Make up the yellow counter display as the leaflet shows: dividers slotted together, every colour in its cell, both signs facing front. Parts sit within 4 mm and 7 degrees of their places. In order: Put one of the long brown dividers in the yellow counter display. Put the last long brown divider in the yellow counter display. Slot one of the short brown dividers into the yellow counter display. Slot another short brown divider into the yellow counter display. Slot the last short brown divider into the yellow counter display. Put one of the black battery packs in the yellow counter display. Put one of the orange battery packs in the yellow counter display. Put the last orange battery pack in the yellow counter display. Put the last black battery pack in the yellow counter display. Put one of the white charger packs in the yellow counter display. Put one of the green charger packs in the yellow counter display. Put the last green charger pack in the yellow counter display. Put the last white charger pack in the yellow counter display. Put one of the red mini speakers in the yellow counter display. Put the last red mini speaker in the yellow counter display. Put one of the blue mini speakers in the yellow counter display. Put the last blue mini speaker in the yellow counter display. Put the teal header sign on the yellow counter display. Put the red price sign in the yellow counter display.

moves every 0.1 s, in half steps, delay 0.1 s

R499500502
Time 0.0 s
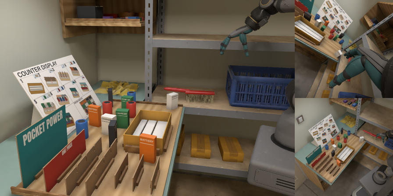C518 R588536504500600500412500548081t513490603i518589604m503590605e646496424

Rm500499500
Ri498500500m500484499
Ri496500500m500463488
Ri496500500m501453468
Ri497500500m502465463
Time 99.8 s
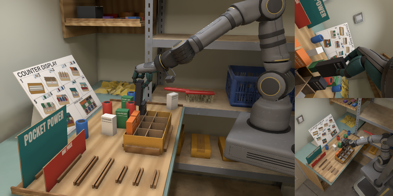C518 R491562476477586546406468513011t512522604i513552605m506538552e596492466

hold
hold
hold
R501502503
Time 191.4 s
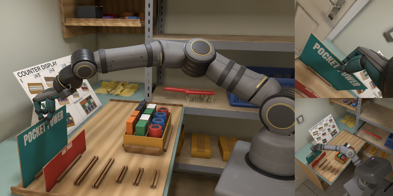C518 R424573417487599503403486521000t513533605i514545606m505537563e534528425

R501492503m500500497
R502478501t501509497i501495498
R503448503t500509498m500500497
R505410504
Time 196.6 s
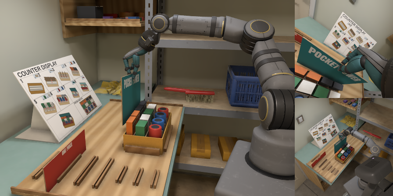C518 R484553474499599487408504539000t512532605i514543605m505537556e584515449

R504510500
R500512500
R497512501500500500500
R495512502503500497500
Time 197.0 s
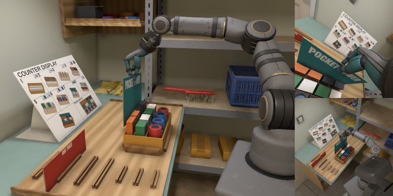C518 R485555474499599486408504539000t512532605i514543605m505537556e585515449

R494512499508500497500
R494516493514498498500
R497518488519498497500
R500516485517498497500
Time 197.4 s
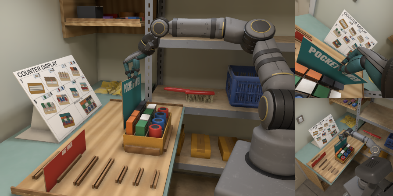C518 R484557474500599489408504539000t512532605i514543605m505537556e585515449

R502514486513498495500
R500510485510498498500
R499510482507498499500
hold
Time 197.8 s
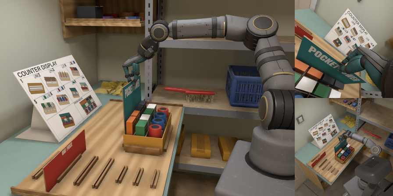C518 R485559472502600498408503538000t512532605i514543605m505537556e585512446

hold
hold
R500500500
hold
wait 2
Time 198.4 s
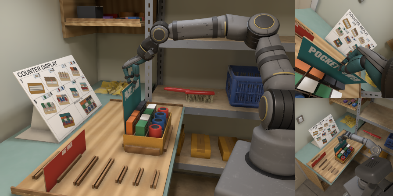C518 R485560470502600500407502538000t512532605i514543605m505537556e585511445

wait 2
R503510499501500503500
R507518499e514506504
R509530500502498505500
R507536499502498505500
R504544500
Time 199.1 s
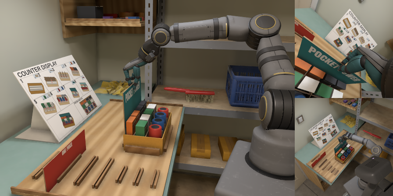C518 R485563470500600500407500538000t512532605i514543605m505537556e587512446

R503548499
R501542498
R500532500
hold
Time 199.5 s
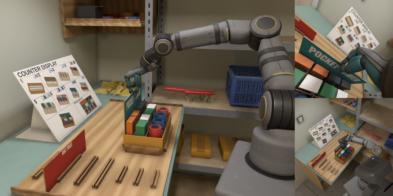C518 R486570470499600501407498537000t512532605i514543605m505537556e588512446

hold
hold
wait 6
Rt501504499i500498500
Rt500501500i500501500
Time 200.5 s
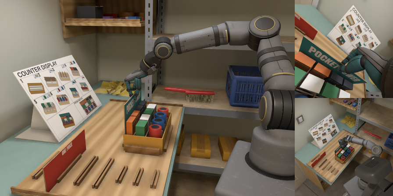C518 R486572470499600501407498537000t512532605i514543605m505537556e588512446

Rt500499500
R500496500t500498500i500501500
R500484500t500497500i500501500
R498466499t500497500i499502500
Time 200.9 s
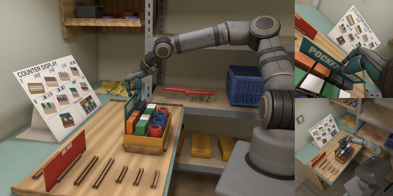C518 R486572470499600501407498537000t512530605i514545606m505537556e587512446

R493434492t500494500i499508500m500500502
R483410479499498502500t500496500m500499503e494488489
R458422451499496502500t500498500m500499504e473484486
R435456420501492503500t501501500i500501500m500499503e452486485
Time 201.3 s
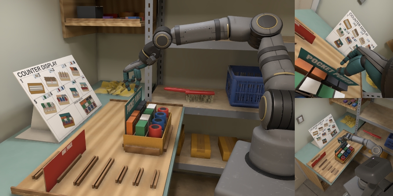C518 R485564469498600501407498537005t512526605i513550606m505537557e587511445

R415504401501492503500t501500500i500502500m500500503e431488482
R408538393501490503500e422496483
R408556391501490503500e415502484
R410564392501490503500m500500501e412510482
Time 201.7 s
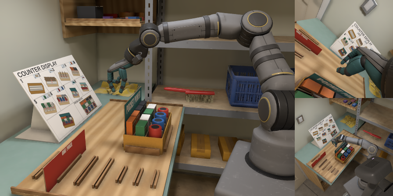C518 R473560455497600501406497533006t513526605i513553606m505536561e578509442

R410566392501492503500e408516481
R410566392500492504500
R410566392500490504500
R410566392500490504500
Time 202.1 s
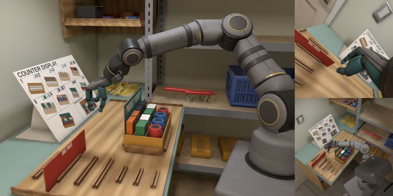C518 R458571437496600502404496528007t513526605i513554606m505536562e563511439

R414564398500490504500e404546466
R422560406500492504500e413550465
R441552430501494503500
R463540455501496503500
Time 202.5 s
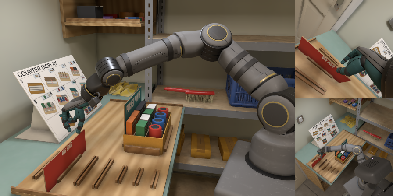C518 R442583418494600501403494522007t513526605i513554606m505536562e547518434

R481524478
hold
R498504499
hold
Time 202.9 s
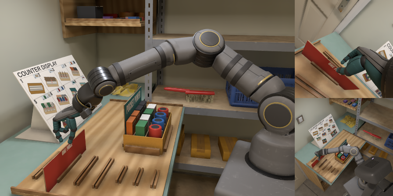C518 R439587413493600502402493521007t513526605i513554606m505536562e541522431

hold
hold
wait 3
R502512501
R502526501t500505500i500496500
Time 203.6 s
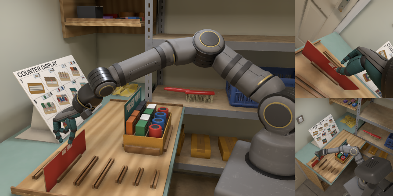C518 R439587413493600502402493521007t513526605i513554606m505536562e541522431

R502540501t500507500i500494500
R499540502i501494500
R499530502t500507500i501493500
Rt500506499i501494499
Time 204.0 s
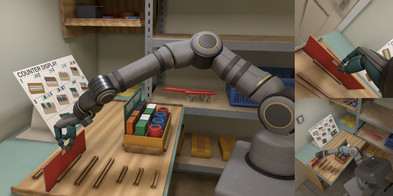C518 R439593413493600502402493521000t513532605i514548606m505536562e540523431

Rt500504499i500496499
Rt500507497i501493497m500500499
Rm500500497
Ri501493498
R502490501m500500497
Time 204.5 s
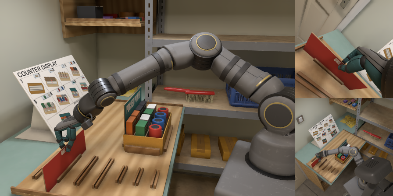C518 R439594414493600502402493521000t513535604i514546606m505536561e540524431

R502474501
R502444501m500500497
R499406502e518476499
R501374503e522470499
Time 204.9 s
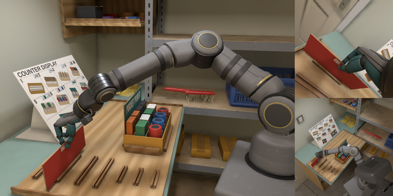C518 R439591413493600502402493521000t513534604i514546606m505536558e541523430

R501352503e524468495
R516346509e530462496
R536350523498500499500e547456503
R567370541496500500500e574448516
